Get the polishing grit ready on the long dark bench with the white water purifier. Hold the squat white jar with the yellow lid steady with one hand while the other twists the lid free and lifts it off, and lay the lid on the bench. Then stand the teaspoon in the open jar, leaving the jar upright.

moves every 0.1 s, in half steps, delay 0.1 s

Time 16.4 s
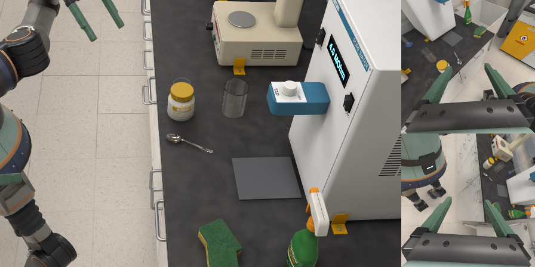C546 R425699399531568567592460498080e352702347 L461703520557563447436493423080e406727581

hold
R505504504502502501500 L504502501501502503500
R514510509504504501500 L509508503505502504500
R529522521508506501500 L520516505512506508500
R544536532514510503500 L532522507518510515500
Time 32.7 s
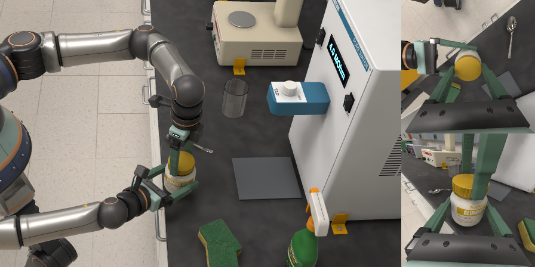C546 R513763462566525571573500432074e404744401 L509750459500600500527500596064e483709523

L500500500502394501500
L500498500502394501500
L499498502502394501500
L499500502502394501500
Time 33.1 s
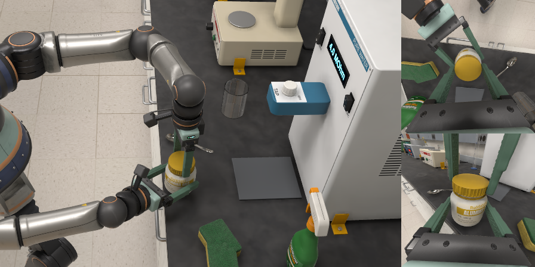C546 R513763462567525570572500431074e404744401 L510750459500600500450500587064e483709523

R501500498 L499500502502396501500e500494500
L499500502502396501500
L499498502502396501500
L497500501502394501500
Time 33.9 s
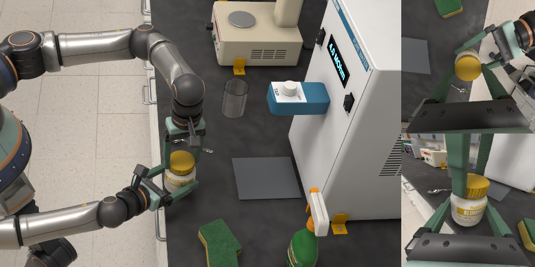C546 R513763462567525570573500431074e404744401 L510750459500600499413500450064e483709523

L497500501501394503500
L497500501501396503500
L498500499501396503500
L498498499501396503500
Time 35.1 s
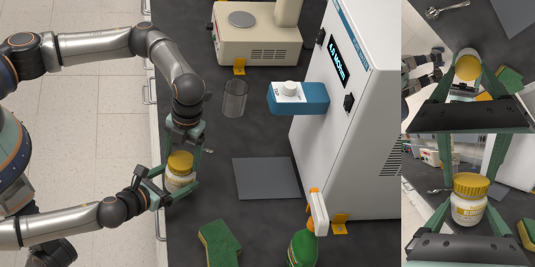C546 R513763462567525570572500431074e404744401 L510749459500600500594500467064e483707523

L498494499500476500500
hold
hold
L500488500
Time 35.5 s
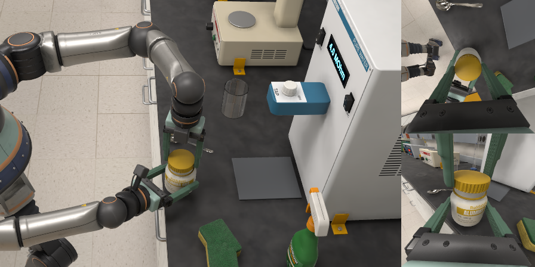C546 R513763461567525570572500431074e404744401 L510748459500600500597500477064e483707523

L501474503
L509462516500506500500e495474507
L523460531500514500500e492470516
L537470551497520501500
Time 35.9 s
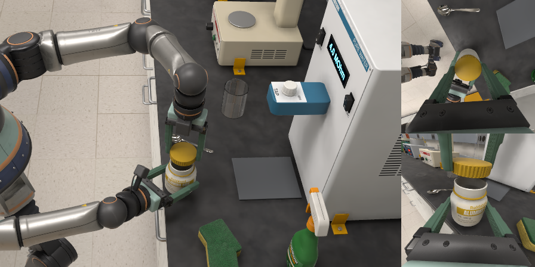C546 R513762461567525570572500431074e404744401 L512741462500600500596500472064e482702524

L548486568499526502500
L553502578500526500500
L553516578501522498500
L555528579501520498500
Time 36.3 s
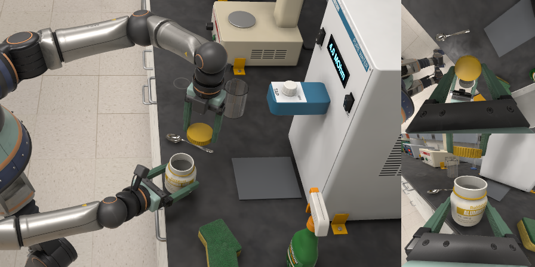C546 R513763461567525570572500431074e404744401 L523740478500600500590500455064e481703531

L558534582500520500500
L558534582500520500500
L555532579499520497500
L554534576499522497500
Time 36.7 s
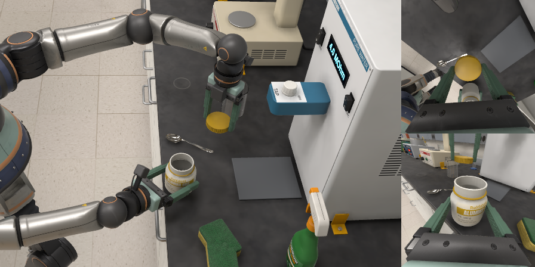C546 R513763461567525570572500431074e404744401 L536748496500600499582500443064e479706536

L551540573501522498500
L537554551500522500500
L523564531501524498500
L510574514501524498500
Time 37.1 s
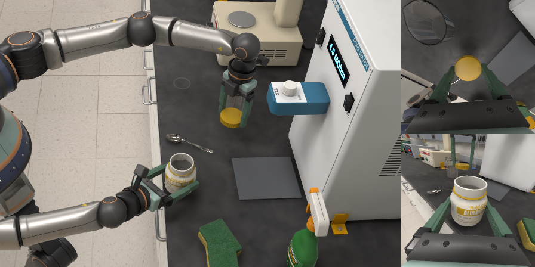C546 R513763461567525570572500431074e404744401 L544759508500600500571500429064e479710537

L503576503501522498500
L501568498500518500500
L499550497500512500500
L498530499498506499500
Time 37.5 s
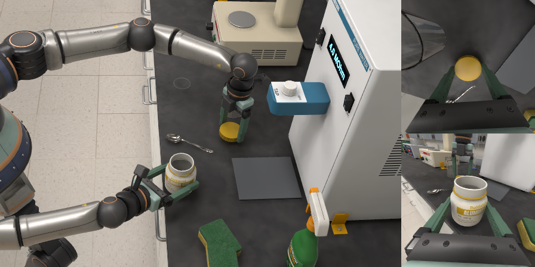C546 R513763461567525570572500431074e404744401 L544774508500600500561500420064e479715538

L500514500
L500504500500500500500
L500504500500500500517
hold
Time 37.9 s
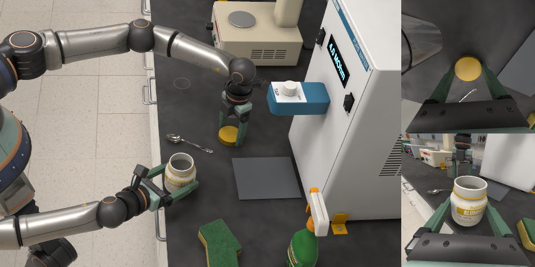C546 R513763461567525570572500431074e404744401 L544775508500600500560500420069e479715538

hold
hold
hold
hold
L501488498
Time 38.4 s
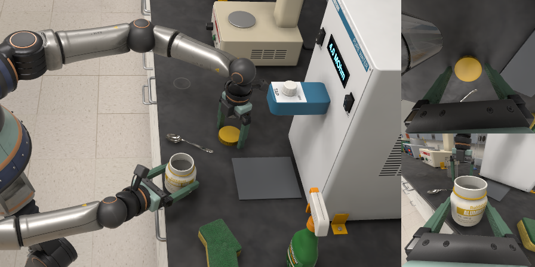C546 R513763462567525570572500431074e404744401 L544776508500600499560499420080e479715538

L499472497
L490454486503500497500
L478442471505500491500
L466438452507502487500
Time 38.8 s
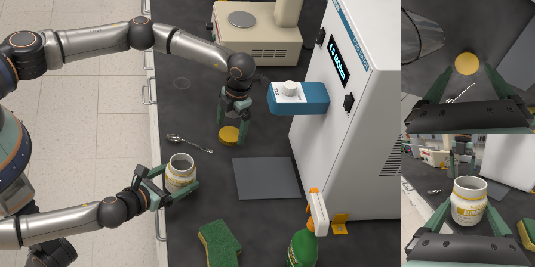C546 R513763461567525570572500431074e404744401 L542767505503600501560499420080e478713540

L455438440510502484500
L451440434510502484500
L448440431510504484500
L448444431512506485500
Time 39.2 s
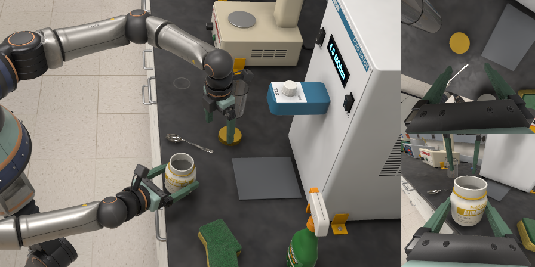C546 R513763462567525570572500431074e404744401 L532753491516598508558497418080e478709541

L449446429512508485500e511474470
L447452427511512487500
L443458425510514489500
L443472421508516490500e511466451
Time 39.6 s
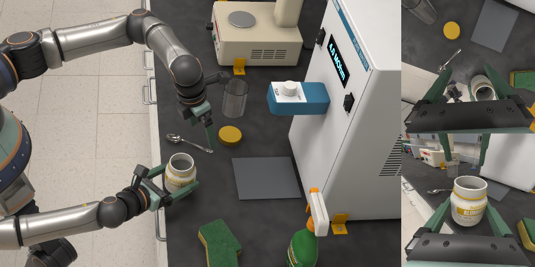C546 R513763462567525570572500431074e404744401 L520742475528595514551498414080e481704532

L441486420507520492500e505452449
L451506434506518496500e504470457
L465526448503516497500
L486540472503510499500
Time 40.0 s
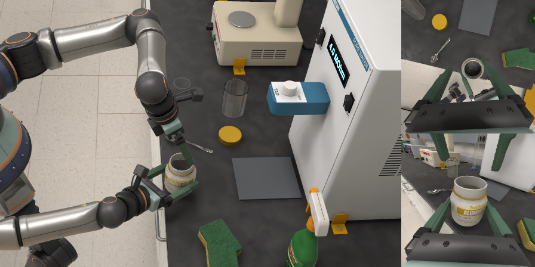C546 R513763461567525570572500431074e404744401 L509743460535593514539500408080e482698523

L503544491
L510532501
L508520503
hold
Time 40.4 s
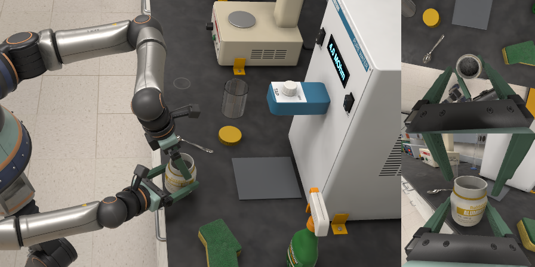C546 R513763461567525570572500431074e404744401 L510750459535593514537500407080e483701522

hold
L500500500500502500460
L500500500500502500460
L500500500500500500460
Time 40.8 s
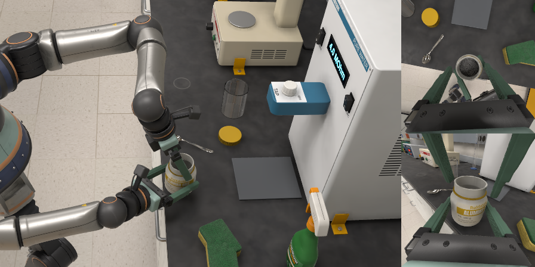C546 R513763461567525570572500431074e404744401 L510751459535593514536500407071e483701522

L500500500500500500460
L500500500500500500460
L499500502500500500490
L499500502500500500490
L500500500500500500490
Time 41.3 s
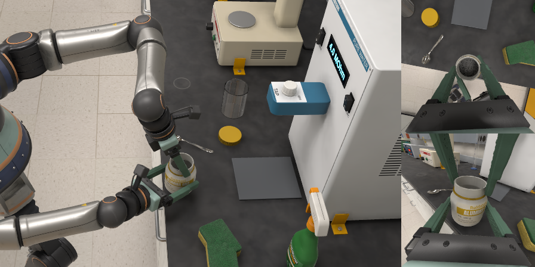C546 R513763462567525570572500431074e404744401 L510751459535593513536500407058e482701522

L500500500
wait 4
R501500498500502500510
hold
hold
hold
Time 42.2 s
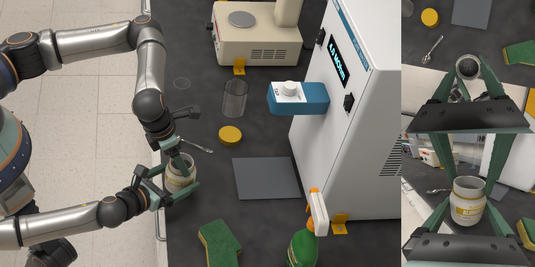C546 R513763461568525569572500430080e404744401 L510751459535593514536500407058e483701522

R495498496 L502498501
R489496490 L506498506
R477492475 L511498517
R461486461 L514500532500502500500
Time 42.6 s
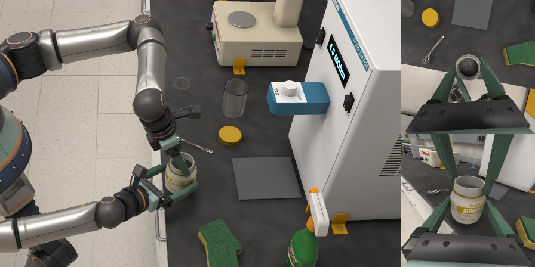C546 R511762460568525569572500430080e402745396 L511751460535593514536500407058e482702524

R453482452499500502500 L511500553500504500500
R454482456496502505500 L505500572500506500500
R461484465488506509500 L499500589500510500500
R470486477481510512500 L494500597500512500500
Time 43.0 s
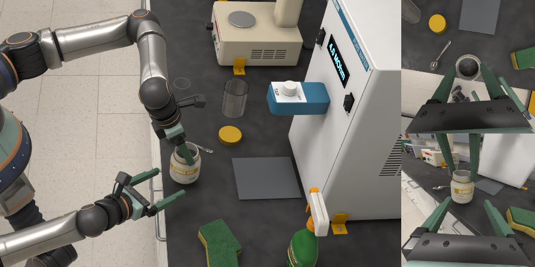C546 R502758450568528567570500429080e396739378 L513751473535593512533500405058e478705539

R474488483480512516500 L494498597500510500500
R477490481476514519500 L493498599500510500500
R478490479476516521500 L491500599502510501500
R478488484476516521500e505398510 L491502599502510501500
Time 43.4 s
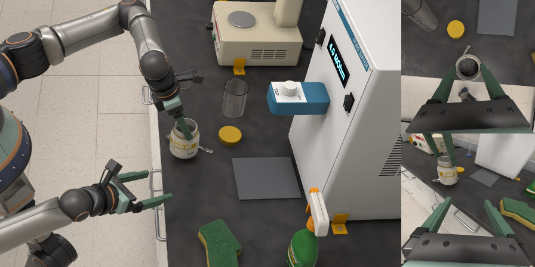C546 R496755445570547554564494423080e397713373 L512750495537593509524499403058e466711558

R479488482476516519500e502420513 L494500597500512500500
R481486483477516517500 L494500597500512500500
R482490485482512515500 L493502593500510500500
R488492492488508511500 L493506587500510500500e434536536
